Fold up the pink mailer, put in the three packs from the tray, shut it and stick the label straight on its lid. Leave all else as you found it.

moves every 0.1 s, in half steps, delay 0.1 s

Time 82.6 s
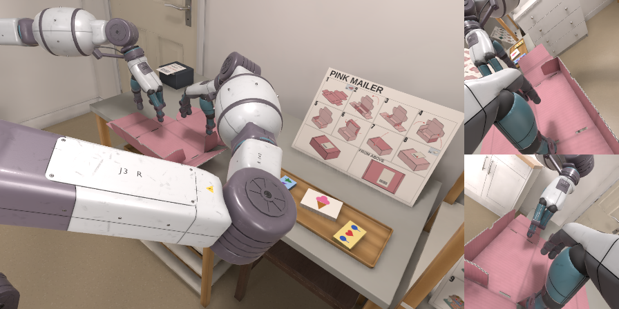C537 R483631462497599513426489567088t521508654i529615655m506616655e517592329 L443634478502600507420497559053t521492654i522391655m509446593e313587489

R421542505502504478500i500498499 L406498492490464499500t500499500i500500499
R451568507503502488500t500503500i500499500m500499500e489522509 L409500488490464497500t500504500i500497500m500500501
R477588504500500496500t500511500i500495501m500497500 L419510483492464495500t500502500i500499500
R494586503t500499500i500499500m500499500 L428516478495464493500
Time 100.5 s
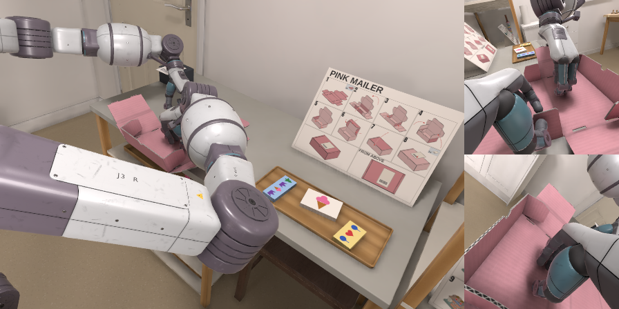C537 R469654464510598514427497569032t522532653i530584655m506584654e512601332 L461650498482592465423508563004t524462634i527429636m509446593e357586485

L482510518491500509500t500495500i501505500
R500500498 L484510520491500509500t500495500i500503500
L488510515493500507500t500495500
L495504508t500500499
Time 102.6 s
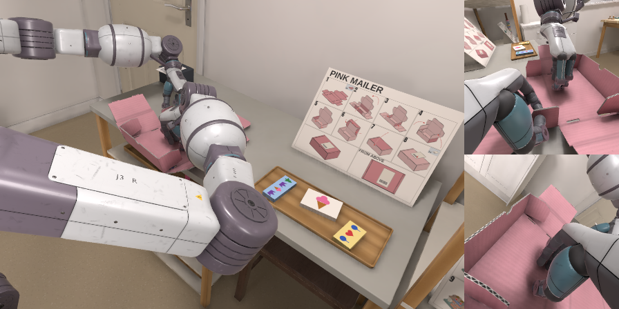C537 R468654464510598514428497569031t521532654i530583655m506584654e512602332 L457651501479591463423508563000t524454633i528436636m509444578e358587485

Rt502502500 L480492480529500473500
L480494478529500473500
L481496476529500471500
Rt502502499i500503501 L479500475529500471500
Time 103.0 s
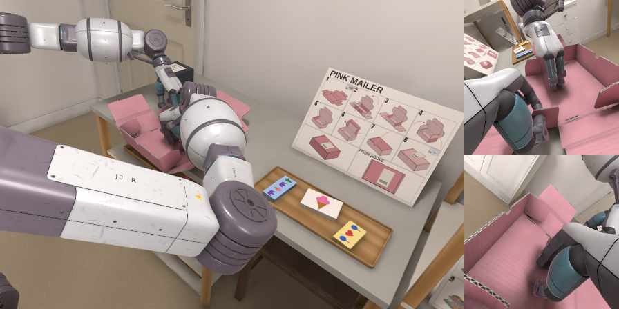C537 R468654464510598514427497569031t521532654i530583655m506584654e512602332 L454649498496599483424508564000t524454633i528436636m509444578e337586489

L479504475529500473500
L481508476529502473500e414500496
L481510476529502473500
L479514475529502473500
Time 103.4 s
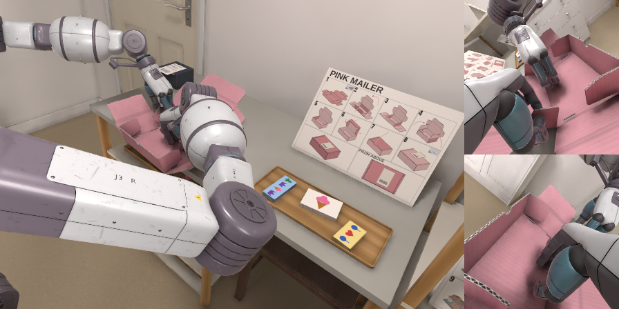C537 R468655464509598515427496569032t521531653i530583655m506584654e512602331 L451648495515599505425508566000t523454633i528436636m509444578e318586489

Rt503503500i500504501 L479516475529502473500
L480518478531502473500
L482520478531500473500
Rt503503500 L482522478529500473500
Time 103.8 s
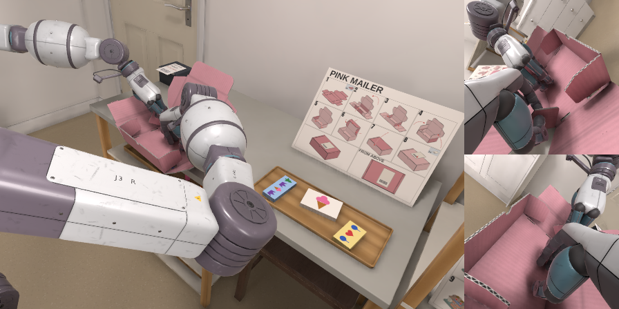C537 R468655464509598515427496569032t521532653i530583655m506584654e512602331 L448649491533590526427507568000t523454633i528436636m509444578e303587487

Ri500504501 L484524480527502475500
Rt503503500 L486524482527502477500
L491524487520502482500
L495522491513502489500e481510490
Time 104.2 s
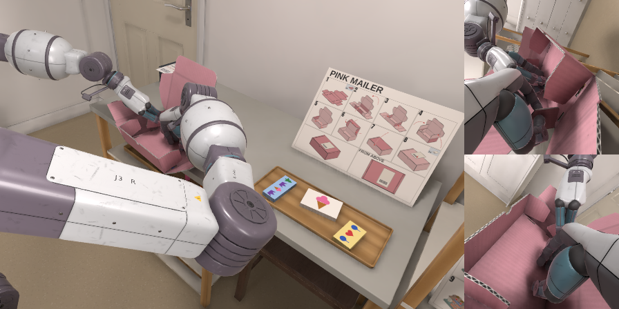C537 R468655464509598515427496569031t521532653i530583655m506584654e512602331 L445650488549576543428506569000t523454633i528436636m509444578e291590483

L500518496
Rt504503500i500505501 L502516498502502498500
hold
hold
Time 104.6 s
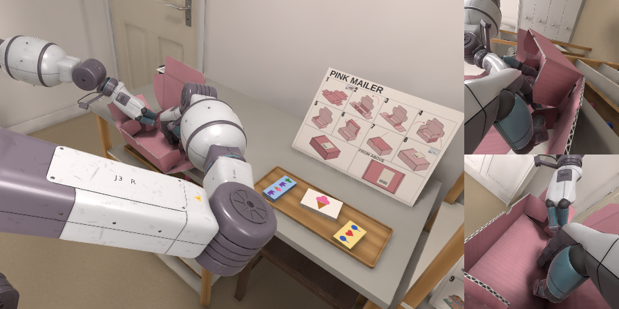C537 R468655464510598515427497569030t521534653i530583654m506584654e512602331 L445652487553570548429506570000t523454633i528436636m509444578e289592481

hold
Rt502499501
Rt502498501 Lt504484492i504517488
Rt502497501
hold
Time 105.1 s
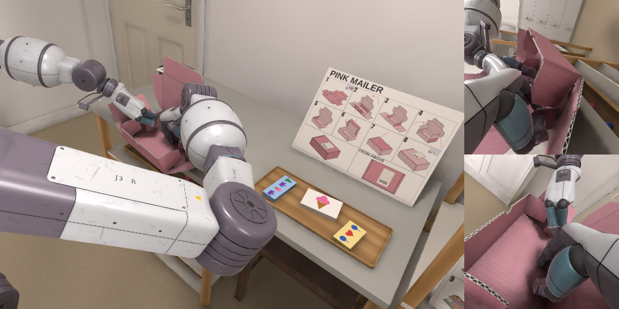C537 R468655464510598515427497569028t522536653i530584654m506584654e512602331 L445652487553570548429506570000t523454633i528436636m509444578e289592481

R502514500t502493501i501508501m500502500
R502484500t501491501i501509501m500503500
R502446500t501490501i501509501
R502408502t499496500i500501500e517458506
R505398492t498501500i499496500e520452498
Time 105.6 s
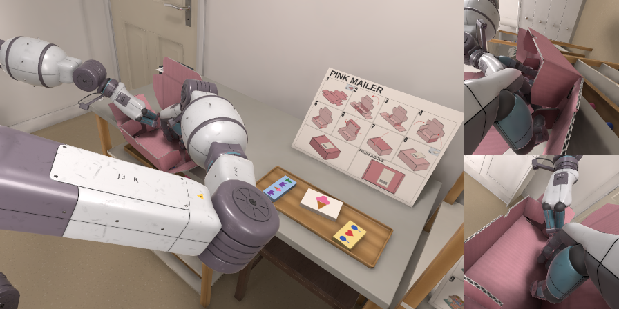C537 R469650464510598514427497569041t523528654i530592655m506587654e513600332 L445652487553570547429506570000t523454633i528436636m509444578e288592481

R513404477502500504500i499495499e523458478
R529426453503500510500e524468444
R545452424506498517500
R557470406508498519500
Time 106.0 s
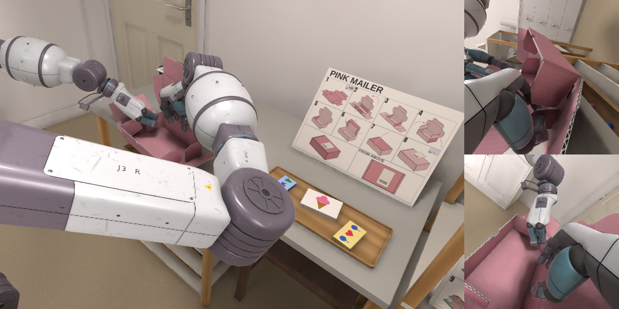C537 R471631459507598516428494569038t521529654i529587655m506587654e517592327 L445652487554570547429507570000t523454633i528436636m509444578e289592481

R560480396508498519500
R560482398508498521500
R563486400509498523500
R570498409511498525500e489492382
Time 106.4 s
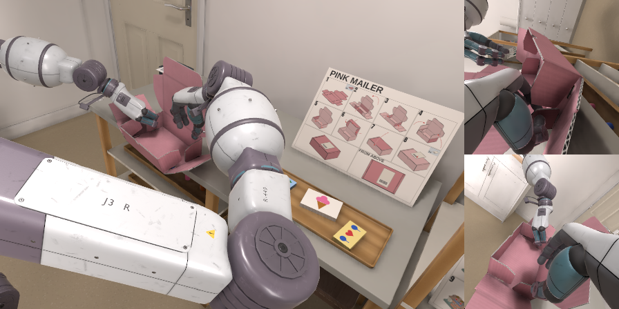C537 R482625439494597522428481567038t521529654i529587654m506587654e519589302 L445652487554570547429506570000t523454633i528436636m509444578e289592481

R581516424517498530500e483502403
R585532441518498534500
R586544453520498536500
R583548463522498535500
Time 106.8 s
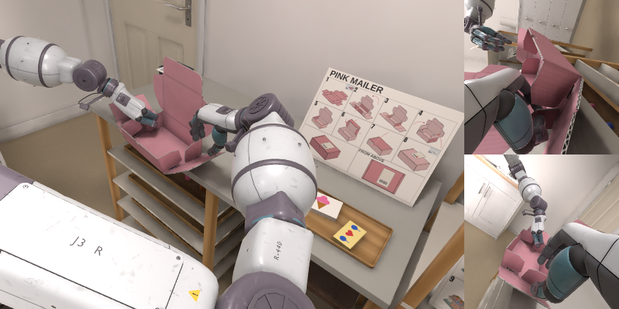C537 R496626424475591533433459562038t521529654i529587654m506587654e516590281 L445652487554570547429507570000t523454633i528436636m509444578e289592481

R578552466522500535500
R561558475519500530500e475554505
R536568488516500522500e478552518
R510572503512500515500e479552524
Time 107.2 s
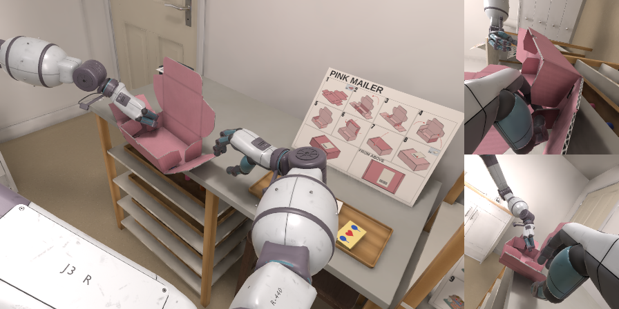C537 R510634417455576546445436553038t521529654i529587654m506587654e510601279 L445652487554570547429506570000t523454633i528436636m509444578e289592481

R495574509509500511500e479550526
R491560509505500507500
R493532505
R498510502
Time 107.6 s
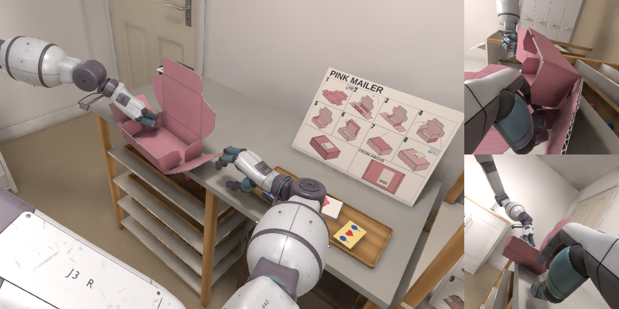C537 R511647418448568551451427548038t521529654i529587654m506587654e506610283 L445652487554570547429506570000t523454633i528436636m509444578e289592481

hold
hold
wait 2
R500500500
hold
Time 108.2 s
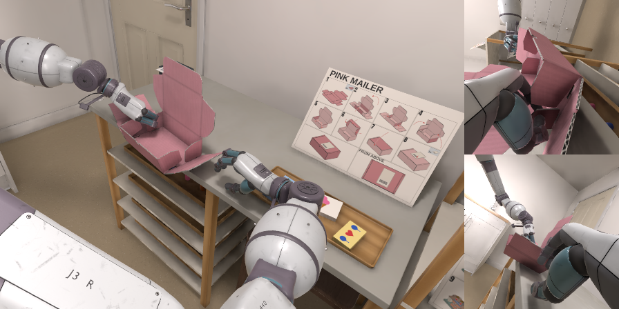C537 R510648418448568551451427548038t521529654i529587654m506587654e506611283 L445652487554570547429506570000t523454633i528436636m509444578e289592481

hold
hold
R480496518
R460488538498502500500
R449478547
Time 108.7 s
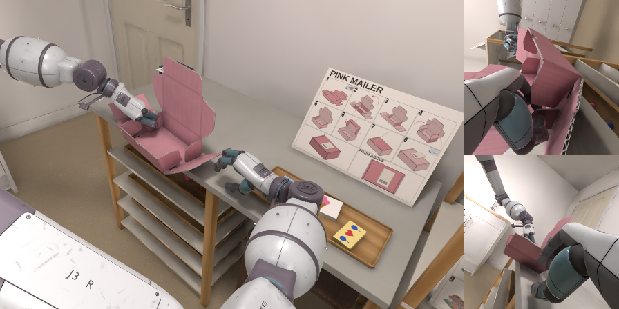C537 R509648419448568551451427548038t521529654i529587654m506587654e506611283 L445652487554570547429506570000t523454633i528436636m509444578e289592481

R451468545e507496513
R455460545
R457458545
R459462544
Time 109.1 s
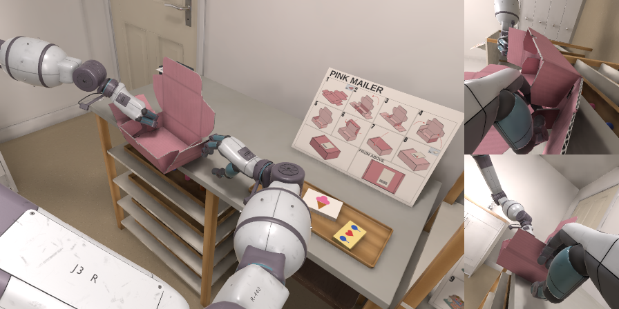C537 R499642429449569551451428549038t521529654i529587654m506587654e507611287 L445652487554570547429506570000t523454633i528436636m509444578e289592481

R459466542m499500500
R461476540e504498523
R464486538
R468498533
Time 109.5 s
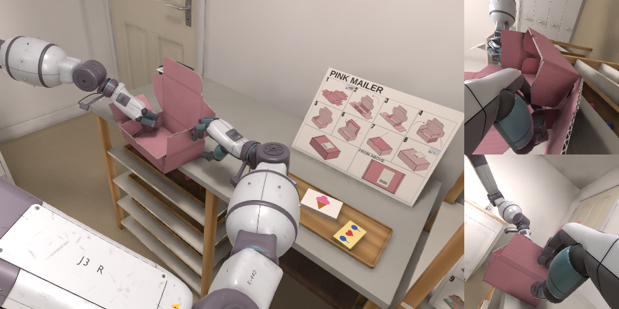C537 R490635437449569551451428549038t521529654i529587654m505586654e507612291 L445652487554570547429506570000t523454633i528436636m509444578e289592481

R473512527
R479522522
R482528520m501500500
R482532518
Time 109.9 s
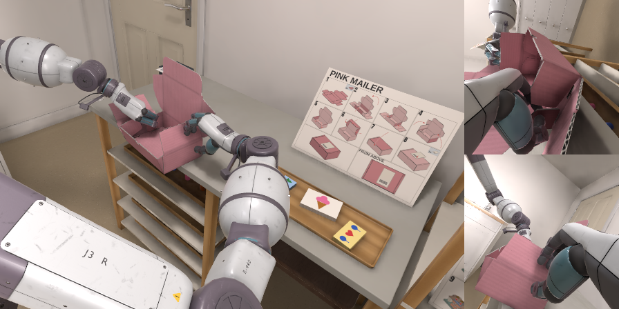C537 R485636443449569551451428549037t521529654i529586654m505587654e506614296 L445652487554570547429506570000t523454633i528436636m509444578e289592481

R484534514
R491526509i501499500
R496516504498500498500e502498500
Lt505484493i504517487
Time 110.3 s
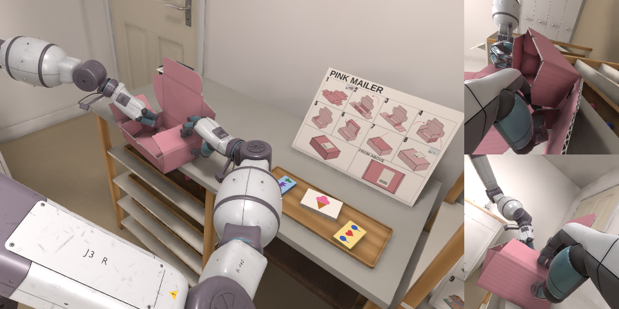C537 R482641446448568552452427549038t521529654i530587654m506588654e504617299 L445652487554570547429506570000t523454633i528436636m509444578e289592481

Rm500499501
Lt504488495i503513491
Ri499500500 Lt501496498i501505497
Lt500501500i500499500
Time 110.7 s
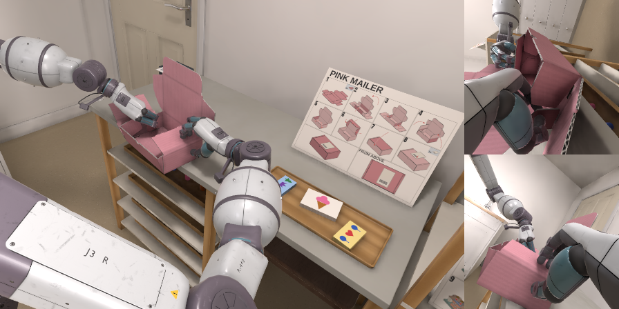C537 R482641446449569552451427549038t521529654i530587654m506587654e505617298 L445652487554570547429506570000t523454633i528436636m509444578e289592481

hold
Lt500501500
Lt500501500i500499500
Lt500503500i499497500
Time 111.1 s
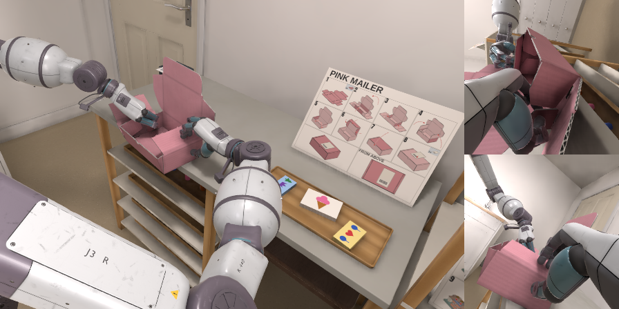C537 R482641446449569552451427549038t521529654i529587654m506588654e505617298 L445653487553570547429506570000t523456633i528434636m509444578e289592481

Rm500498500 Lt501507500i499491500m500501504
Rm500498500 Lt501510500i498487499m500502509
Rm500496500 Lt501511500i499487499m500502510
Li499492500m500503509
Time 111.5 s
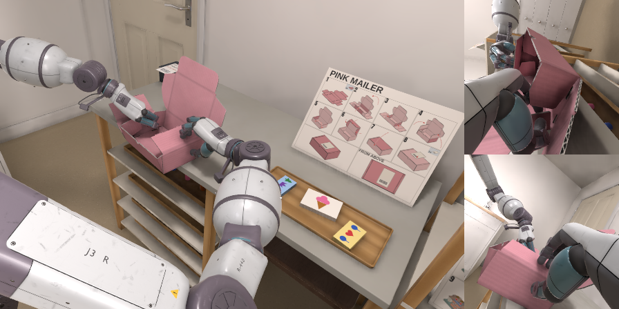C537 R482641446449569552451427549039t521529654i529587654m506589655e505617299 L445653487553570547429506570006t524462633i527426635m509445582e289592481

Lt500503500m500501508
Rm500495499 Lm500499508
Lm500498507
Lm499497505
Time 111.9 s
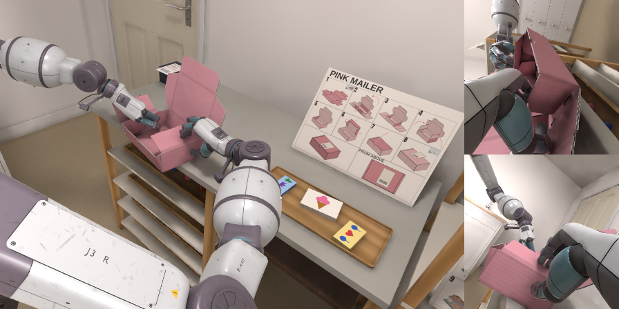C537 R482641446449569552451427549039t521529654i529587654m505589656e505617299 L445653487553570547429506570015t524469633i526418635m509447593e289592481

Rm500494498 Lt500498501
L498500500
Rm501494498 L487498489498502502500t500498500
Rm501494498 L474494477496504504500m500500499
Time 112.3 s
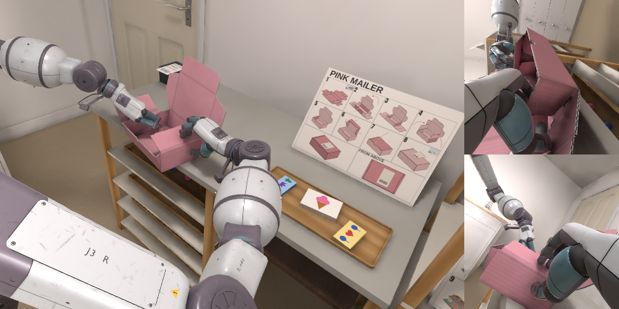C537 R482641446449569552451427549039t521529654i529587654m505588655e505617299 L445653487553570547429506570016t524467634i526418635m508445597e289592481

L467490470496506504500m501501498
Rm500494498 L467488468496508504500m501501497
L467488468498508504500m500501497
L471490471498506504500
